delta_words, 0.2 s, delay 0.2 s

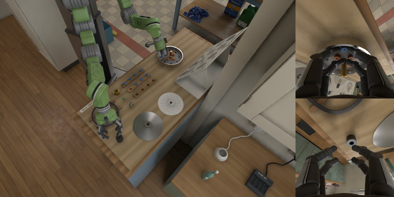R -161 855 289, 13 91 -40, 95 0 31, 36, tips 18 -26 146, 18 26 147, -18 26 147, -18 -26 147. L 127 913 859, 34 94 2, -4 -1 100, 17, tips 18 15 147, 18 -18 147, -18 -8 146, -18 10 146. Base. Camera 1835, 2 87 49, 100 -2 0

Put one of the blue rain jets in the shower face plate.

R right 0 close 1t500500500i500500500m500500500r500500500 L up 10 near 1 open 15t500505499i500491500m500488501r500510501 B500500500
